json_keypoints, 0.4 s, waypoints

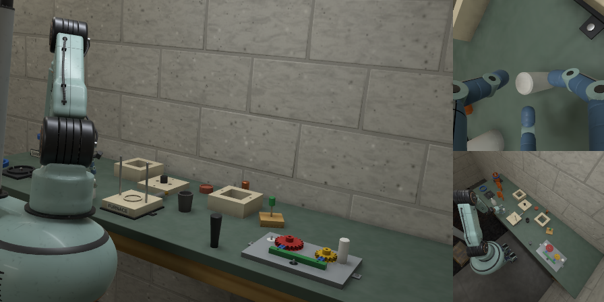R 392 360 74, 68 12 -72, -71 -13 -70, 51, tips 0 -34 147, 29 17 146, -30 17 147. Base. Camera -798 -892 606, 84 49 -23, 51 -86 7
{"arm": {"points": [309.9, 345.7, 160.4, 417.1, 365.1, 98.9, 366.9, 355.7, 49.4], "thumb": [0.0, -33.6, 146.9], "index": [28.9, 16.6, 146.5], "middle": [-29.5, 16.6, 146.9]}, "base": [0.0, 0.0, 0.000]}

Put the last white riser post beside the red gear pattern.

{"arm": {"points": [330.1, 349.3, 138.4, 437.7, 369.0, 77.3, 387.3, 359.6, 27.5], "thumb": [0.0, -33.2, 146.8], "index": [28.6, 17.3, 146.4], "middle": [-30.4, 16.6, 147.5]}, "base": [0.0, -0.1, 0.000]}
